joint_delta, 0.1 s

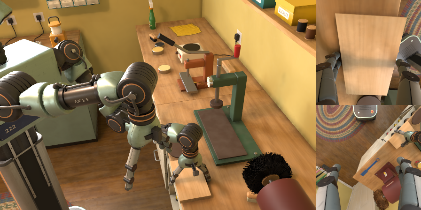R joints 108 -23 0 7 -106 -65, 639 21 408, 1 0 -100, 1 100 0, 126, tips 0 -75 146, 12 74 147, -12 74 147. L joints 33 8 71 7 -103 42, 587 310 18, 0 0 -100, -71 -70 0, 126, tips 0 75 145, 12 -74 147, -12 -74 147. Torso joints 795. Camera 980 -349 957, -50 63 -59, 81 59 -6

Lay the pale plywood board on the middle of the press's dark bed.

R500500490500500500500 L500500500500500500488t500488500i500512500m500512500
